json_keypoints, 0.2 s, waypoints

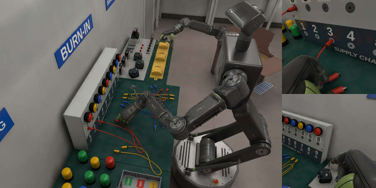R 446 -326 235, 13 55 -83, 92 25 31, 72, tips 15 -12 123, 16 105 124, 6 44 75, -10 40 66, -21 39 60. L 598 219 24, 38 -20 -90, -55 -83 -4, 10, tips 17 -29 106, 17 -65 108, 7 -43 74, -10 -41 66, -21 -39 59. Base. Camera 281 1063 1030, 17 -72 -67, -97 -24 1
{"right": {"points": [430.9, -391.3, 333.9, 403.9, -337.0, 220.6, 488.5, -314.2, 248.7], "thumb": [15.1, -12.3, 123.0], "index": [15.5, 105.5, 123.8], "middle": [5.9, 43.9, 74.6], "ring": [-9.9, 40.1, 66.4], "little": [-21.1, 39.2, 60.1]}, "left": {"points": [552.4, 243.1, 132.9, 589.4, 206.2, 23.9, 605.8, 230.9, 25.1], "thumb": [17.5, -29.2, 106.3], "index": [17.5, -64.8, 107.8], "middle": [6.7, -43.1, 73.8], "ring": [-9.9, -40.6, 66.0], "little": [-21.4, -38.9, 59.4]}, "base": [0.0, 0.0, 0.000]}

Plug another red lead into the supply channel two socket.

{"right": {"points": [430.8, -391.1, 334.0, 403.9, -336.8, 220.7, 488.3, -314.0, 248.8], "thumb": [14.9, -12.0, 123.1], "index": [15.7, 105.6, 124.2], "middle": [5.9, 43.9, 74.5], "ring": [-10.0, 40.4, 66.4], "little": [-21.4, 39.3, 60.3]}, "left": {"points": [553.7, 232.9, 126.0, 593.9, 201.2, 16.5, 610.6, 225.6, 19.6], "thumb": [16.8, -28.5, 106.3], "index": [17.3, -65.4, 107.6], "middle": [6.7, -43.2, 74.0], "ring": [-10.0, -40.6, 65.4], "little": [-20.7, -39.0, 58.8]}, "base": [0.1, 0.0, 0.000]}
